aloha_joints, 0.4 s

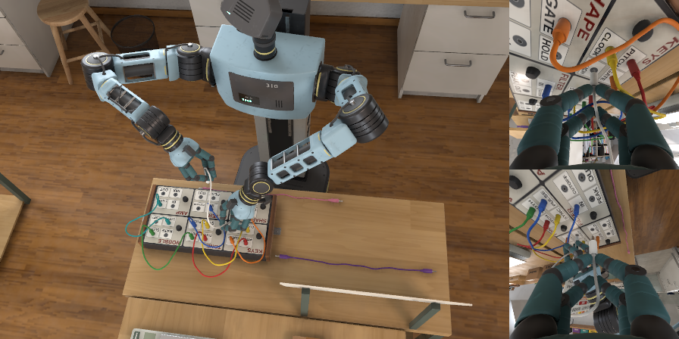R joints 111 66 -94 127 116 -59 -102, 407 -89 211, 18 62 -77, -95 30 2, 1, tips 19 -9 130, 19 8 131, -19 6 131, -19 -6 131. L joints 130 19 -133 109 -75 26 116, 497 -13 103, 35 -42 -84, 80 60 3, 1, tips 19 9 130, 19 -9 130, -19 -5 130, -19 6 130. Torso joints 646. Base. Camera 962 290 1383, -45 -19 -87, -26 96 -8
[2.277, 0.336, -2.327, 1.905, -1.315, 0.453, 2.020, 0.01, 0.019, 0.009, 0.130, 0.019, -0.009, 0.130, -0.019, -0.005, 0.130, -0.019, 0.006, 0.130, 1.945, 1.153, -1.633, 2.214, 2.016, -1.023, -1.786, 0.01, 0.019, -0.009, 0.130, 0.019, 0.008, 0.131, -0.019, 0.006, 0.131, -0.019, -0.006, 0.131, 0.646, 0.000, 0.000, 0.000]

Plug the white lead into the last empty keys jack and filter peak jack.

[2.208, 0.341, -2.315, 1.895, -1.427, 0.453, 2.089, 0.00, 0.019, 0.001, 0.127, 0.019, 0.004, 0.125, -0.019, 0.005, 0.124, -0.019, -0.005, 0.124, 1.944, 1.148, -1.633, 2.206, 2.019, -1.025, -1.790, 0.00, 0.019, 0.000, 0.127, 0.019, -0.006, 0.124, -0.019, -0.007, 0.125, -0.019, 0.007, 0.125, 0.645, 0.000, 0.000, 0.000]
